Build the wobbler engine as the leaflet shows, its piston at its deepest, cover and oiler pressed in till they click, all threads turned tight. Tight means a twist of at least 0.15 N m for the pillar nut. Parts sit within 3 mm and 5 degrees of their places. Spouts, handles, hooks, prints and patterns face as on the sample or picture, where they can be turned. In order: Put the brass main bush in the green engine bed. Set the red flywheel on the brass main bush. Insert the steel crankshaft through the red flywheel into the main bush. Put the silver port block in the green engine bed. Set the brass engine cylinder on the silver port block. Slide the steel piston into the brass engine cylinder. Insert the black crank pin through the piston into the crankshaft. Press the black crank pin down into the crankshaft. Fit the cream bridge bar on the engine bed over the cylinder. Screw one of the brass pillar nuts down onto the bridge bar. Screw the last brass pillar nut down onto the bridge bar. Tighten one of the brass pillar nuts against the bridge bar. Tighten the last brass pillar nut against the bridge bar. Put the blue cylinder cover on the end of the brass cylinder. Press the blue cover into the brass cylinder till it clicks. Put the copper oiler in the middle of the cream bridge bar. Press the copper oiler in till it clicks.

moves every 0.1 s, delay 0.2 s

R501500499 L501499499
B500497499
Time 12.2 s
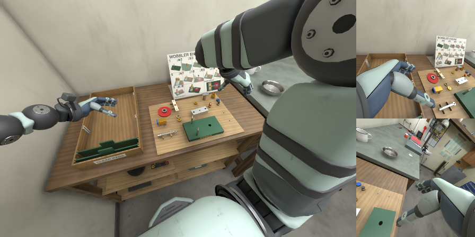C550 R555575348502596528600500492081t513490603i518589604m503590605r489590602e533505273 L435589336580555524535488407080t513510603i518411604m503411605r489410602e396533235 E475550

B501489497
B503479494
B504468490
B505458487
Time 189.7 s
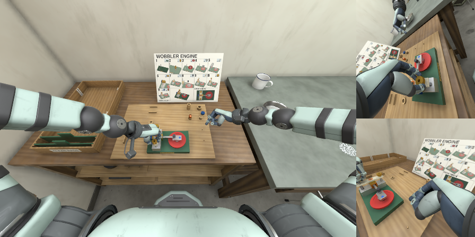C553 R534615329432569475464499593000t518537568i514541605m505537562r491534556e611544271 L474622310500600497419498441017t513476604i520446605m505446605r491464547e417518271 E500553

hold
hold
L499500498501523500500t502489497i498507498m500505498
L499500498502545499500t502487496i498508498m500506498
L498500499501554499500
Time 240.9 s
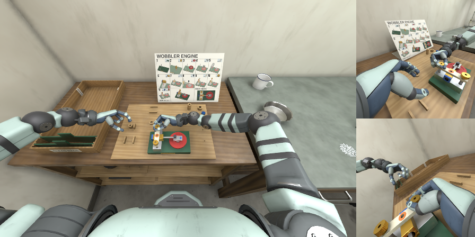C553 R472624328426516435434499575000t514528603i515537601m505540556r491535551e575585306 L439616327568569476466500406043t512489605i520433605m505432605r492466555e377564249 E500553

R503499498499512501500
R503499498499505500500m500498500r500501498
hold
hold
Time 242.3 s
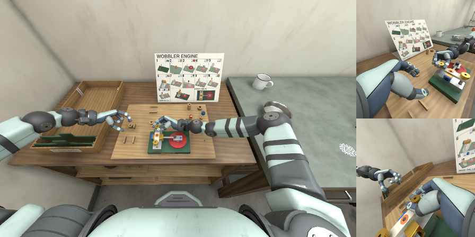C553 R472623329413516454453499588007t514524603i515544603m505543557r491537549e580584305 L439616328568569476466500406043t512489605i520433605m505432605r492466555e377563250 E500553

R500500501500464500500t500498501i499511501m500498502
R500500500500464500500t500501501i500503501r500499503 L499500499500499500500
R500499499501468500500t500502501m500499501
R501499498501473499500t500502500m500499501r500500501e454524499
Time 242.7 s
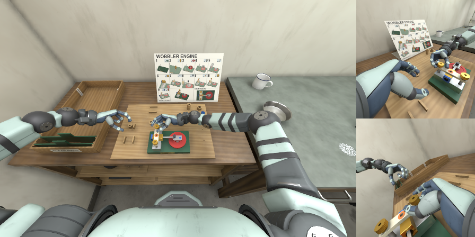C553 R472623329434516427426499567022t513516604i513562605m505538560r491534554e571586307 L439616328568570476466500406043t512489605i520433605m505432605r492466555e376563250 E500553

R502499498500476499500t500503500m500498502e450519496 L502498498
R503498497499484501500t500506500i500497500
Ri500495500
R502499497t500505500
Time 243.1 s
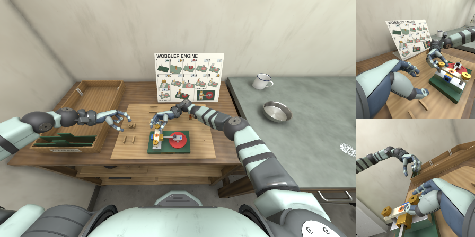C553 R473623329470518406405500531019t513518605i513561605m505537561r491534555e551595307 L439616328568569476467500406043t512489605i520433605m505432605r492466555e377564249 E500553

R502499497t500505500i500495500
R501499497t500505500i500495500
Rt500505500i500495500
R500499497t500500499i500495500
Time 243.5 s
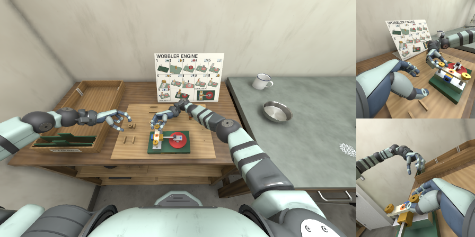C553 R474623328475517405403499525011t513524605i513557605m505536562r491534555e548597306 L439616328568569476467500406043t512489605i520433605m505432605r492466555e377564250 E500553

Ri500495500m500500501
Ri500495500
R501499497500501500500i500494500
R501500497500507500500t500507499i501493498
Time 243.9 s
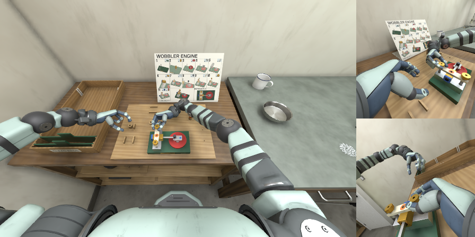C553 R474623328475517405403499525006t513525605i513551606m505536561r491534555e548597306 L439616328568569476467500406043t512489605i520433605m505432605r492466555e376564249 E500553

R501500497501514500500t503526490i505476487m500500499r500500498
R502499496501518500500t506541477i509464473m500500497
R502499496500519500500t507545470i510464469r500500497
R502499498500519500500i508467472m500500498
